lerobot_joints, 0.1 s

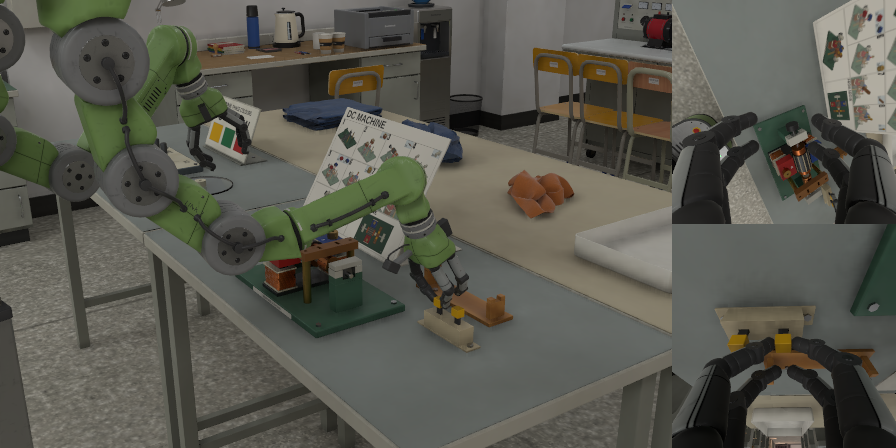R joints 18 11 24 70 153 97 54, 621 -360 870, 39 -8 -91, 20 98 0, 16, tips 19 -16 146, 18 16 146, -18 11 146, -18 -11 146. L joints -5 -11 57 92 63 -151 -140, 528 156 1057, 41 -3 -91, 80 -47 38, 60, tips 19 38 147, 18 -38 146, -18 -38 146, -18 38 146. Torso joints 753. Base. Camera -434 -1195 1488, 64 68 -34, 72 -69 -2
{"right_j1.pos": 17.8, "right_j2.pos": 10.9, "right_j3.pos": 24.3, "right_j4.pos": 69.8, "right_j5.pos": 152.8, "right_j6.pos": 97.4, "right_j7.pos": 54.2, "right_grip.pos": 13, "right_thumb_x.pos": 18.6, "right_thumb_y.pos": -16.3, "right_thumb_z.pos": 146.0, "right_index_x.pos": 18.4, "right_index_y.pos": 15.7, "right_index_z.pos": 146.0, "right_middle_x.pos": -18.4, "right_middle_y.pos": 10.9, "right_middle_z.pos": 145.8, "right_ring_x.pos": -18.4, "right_ring_y.pos": -10.8, "right_ring_z.pos": 146.0, "left_j1.pos": -5.4, "left_j2.pos": -10.8, "left_j3.pos": 56.8, "left_j4.pos": 92.5, "left_j5.pos": 62.6, "left_j6.pos": -151.3, "left_j7.pos": -140.2, "left_grip.pos": 47, "left_thumb_x.pos": 18.6, "left_thumb_y.pos": 38.0, "left_thumb_z.pos": 146.7, "left_index_x.pos": 18.4, "left_index_y.pos": -37.7, "left_index_z.pos": 146.4, "left_middle_x.pos": -18.4, "left_middle_y.pos": -37.7, "left_middle_z.pos": 146.4, "left_ring_x.pos": -18.4, "left_ring_y.pos": 37.6, "left_ring_z.pos": 146.4, "t1.pos": 752.9, "forward.pos": 0.0, "left.pos": 0.0, "turn_left.pos": 0.0}

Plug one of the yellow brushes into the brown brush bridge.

{"right_j1.pos": 17.8, "right_j2.pos": 10.9, "right_j3.pos": 24.3, "right_j4.pos": 69.8, "right_j5.pos": 152.8, "right_j6.pos": 97.4, "right_j7.pos": 54.2, "right_grip.pos": 0, "right_thumb_x.pos": 18.6, "right_thumb_y.pos": 8.7, "right_thumb_z.pos": 134.0, "right_index_x.pos": 18.4, "right_index_y.pos": -18.3, "right_index_z.pos": 127.0, "right_middle_x.pos": -18.4, "right_middle_y.pos": -20.1, "right_middle_z.pos": 126.8, "right_ring_x.pos": -18.4, "right_ring_y.pos": 20.2, "right_ring_z.pos": 127.0, "left_j1.pos": -5.3, "left_j2.pos": -10.8, "left_j3.pos": 56.8, "left_j4.pos": 92.5, "left_j5.pos": 62.7, "left_j6.pos": -151.3, "left_j7.pos": -140.2, "left_grip.pos": 48, "left_thumb_x.pos": 18.6, "left_thumb_y.pos": 37.8, "left_thumb_z.pos": 146.5, "left_index_x.pos": 18.4, "left_index_y.pos": -37.3, "left_index_z.pos": 146.3, "left_middle_x.pos": -18.4, "left_middle_y.pos": -37.5, "left_middle_z.pos": 146.3, "left_ring_x.pos": -18.4, "left_ring_y.pos": 37.5, "left_ring_z.pos": 146.3, "t1.pos": 752.8, "forward.pos": -0.1, "left.pos": 0.0, "turn_left.pos": 0.0}
